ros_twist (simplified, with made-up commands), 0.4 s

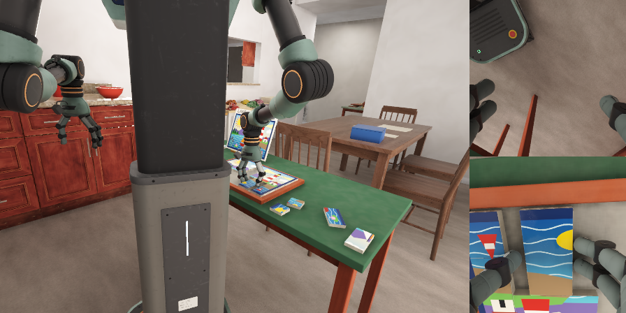R 167 -306 32, -7 -3 -100, 91 40 -7, 51, tips 0 -35 145, 12 33 147, -12 34 146. L 290 276 185, 0 0 -100, 47 88 0, 103, tips 0 61 145, 12 -59 147, -12 -59 147. Base. Camera -624 73 422, 88 -34 -32, -34 -94 5

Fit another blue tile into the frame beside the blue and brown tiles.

right_twist: {linear: {x: -0.036, y: -0.016, z: 0.007}, angular: {x: -0.05, y: 0.12, z: 0.00}}
right_gripper: {position: 0.053}
right_thumb: {thumb_x: 0.000, thumb_y: 0.000, thumb_z: 0.000}
right_index: {index_x: 0.000, index_y: 0.000, index_z: 0.000}
right_middle: {middle_x: 0.000, middle_y: 0.000, middle_z: 0.000}
left_twist: {linear: {x: 0.001, y: 0.001, z: -0.001}, angular: {x: 0.00, y: 0.00, z: 0.00}}
left_gripper: {position: 0.104}
left_thumb: {thumb_x: 0.000, thumb_y: 0.000, thumb_z: 0.000}
left_index: {index_x: 0.000, index_y: 0.000, index_z: 0.000}
left_middle: {middle_x: 0.000, middle_y: 0.000, middle_z: 0.000}
cmd_vel: {linear: {x: 0.000, y: 0.000}, angular: {z: 0.000}}
